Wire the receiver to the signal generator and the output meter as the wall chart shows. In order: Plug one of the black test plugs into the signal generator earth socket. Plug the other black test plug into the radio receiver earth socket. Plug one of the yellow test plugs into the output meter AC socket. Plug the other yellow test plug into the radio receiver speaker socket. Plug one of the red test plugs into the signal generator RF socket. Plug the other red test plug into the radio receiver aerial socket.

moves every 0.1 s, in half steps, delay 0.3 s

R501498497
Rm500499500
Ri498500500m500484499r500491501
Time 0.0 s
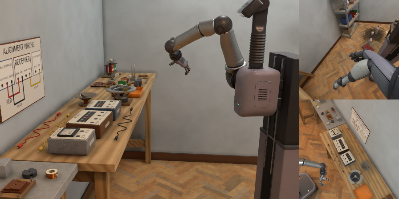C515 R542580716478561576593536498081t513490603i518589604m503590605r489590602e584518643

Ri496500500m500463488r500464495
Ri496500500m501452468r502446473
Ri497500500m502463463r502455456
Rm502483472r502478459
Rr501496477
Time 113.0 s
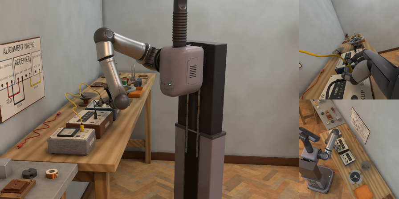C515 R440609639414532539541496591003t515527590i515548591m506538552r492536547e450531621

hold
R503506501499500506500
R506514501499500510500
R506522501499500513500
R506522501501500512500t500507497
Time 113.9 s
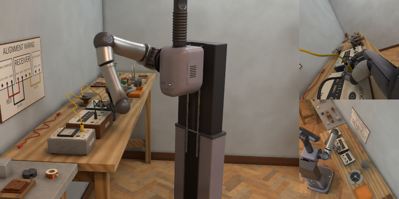C515 R441613640412527539541499591003t515527590i515548591m506538552r492536547e450536618

R502508499
R502506499
R502504499
hold
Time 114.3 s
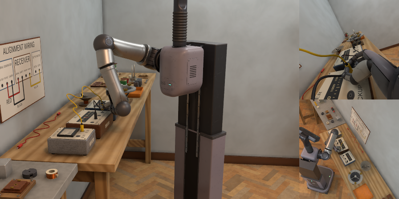C515 R441614640412526539541500591003t514527590i515548591m506538552r492536547e450537617

Rt501508497i502492496m500500501
Rt501510496i502491495
Rt501511495i502489494
Rt501513494i501488493
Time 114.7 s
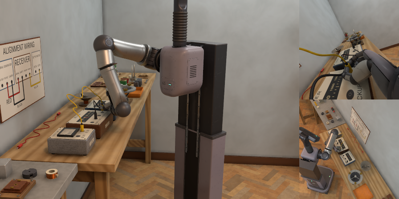C515 R441615640412526539541500591003t515528590i516548591m506538552r492536547e450538617

Rt501514493i501487492
Rt501515493i502487492
R503502501t503521487i503481486
R503506501t504526481i505476479
R502510499t504527481
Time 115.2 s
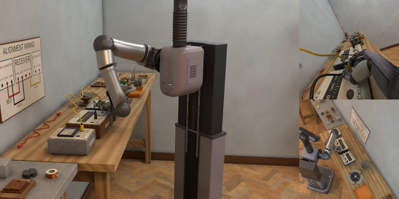C515 R441615640412526539541500591002t515528590i517547591m506538553r492536547e450538617

R502514499
hold
R502510499t504526481i507475478
R502506499
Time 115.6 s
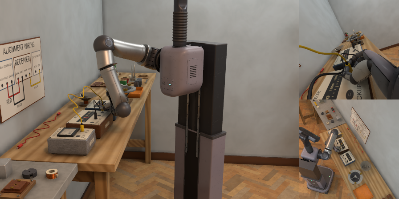C515 R441615640412526539541500591001t516529589i516548591m506538553r492536547e450539616

hold
hold
R501502497t502523484i505477482m500500499
R501498497t501517491i504483489
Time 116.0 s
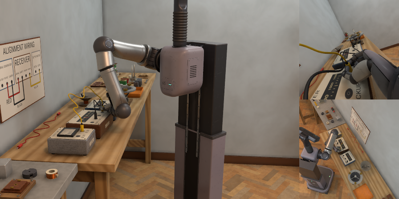C515 R441616640412526539541499591001t516530590i515548592m506538553r492536547e450539616

Rt500506497i501493497m500500499
R502498499t500499500i500501500m500500501
Rt501498500i500502500m500500501
Rt501497499i500503499
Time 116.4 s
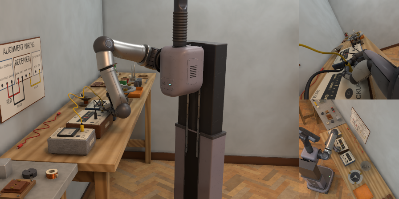C515 R441616640412527539541499591001t516529590i515548592m506538552r492536547e450539616

Rt500496500i499503499
Rt499495501i499505499m500499504r500499502
Rt499497501m500498506r500498507
R502496499t499500500m500499506r500498506
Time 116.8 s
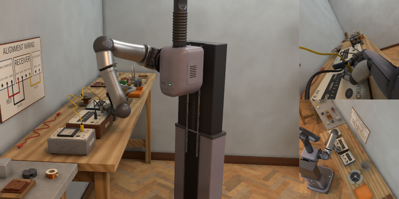C515 R441616640412527539541500591006t516526590i515551592m506538553r492536547e450539616

R501484497t499501500m499500505r500499505
R501474497t499504500i500496500m499501504r500500505
R501474497t499505500r500500503
Rt500504500i501495500m500500502
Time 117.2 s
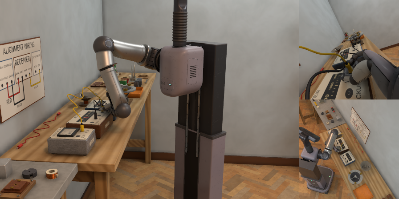C515 R441615639412527539541500591010t515524590i514555591m506536559r492534553e450538616

Ri500495500
Rt500501500i500495500r500500499
Rt500501500i500495500
Rt500496500i501495500
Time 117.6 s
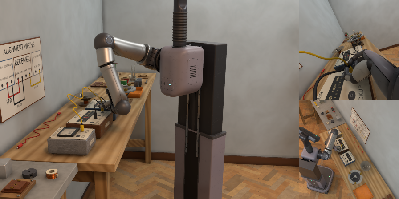C515 R441612639412527539541500591003t514528590i515551592m505536562r492534556e450535617

Rt500496500i501495500
Ri501495499
Rt500501500i500499499
Rt500504499i500498498m500500499r500500499
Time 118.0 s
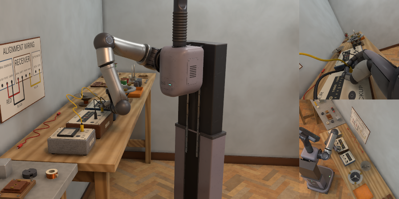C515 R441612639412526539541500591002t514526590i516545592m505536562r492534555e450535617

Rt501507498i501496497m500500497r500500498
Rt501508497i501493496r500500497
Rt501505498i501494497m500500497
Rm500500497r500500498
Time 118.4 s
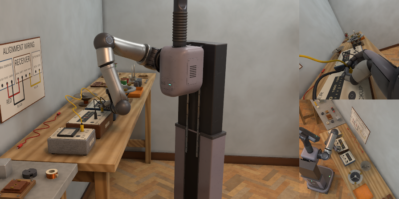C515 R441612639412526539541500591000t515528590i516544591m505536561r492534554e450535617

Rt500505498r500500498
Ri501494497m500500497r500500498
Rt500506498r500500498
Rm500500497r500500498
Ri502493496r500501498
Rt501507497m500500498r500501498
R502502499m500501498
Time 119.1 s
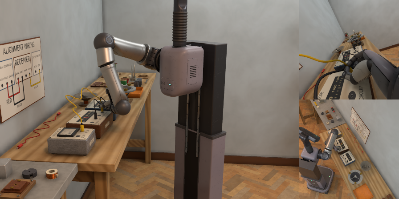C515 R441612639412526539541500591000t514529590i516543591m505537555r492534549e450535617

R502506499
R502512499r500501499
R502516499
R502518499
R501520497
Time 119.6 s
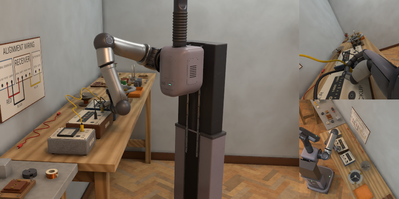C515 R441613639412526539541500591000t515529590i516543591m505537553r492535548e450536617

R499524498
R499528498
hold
R499520496
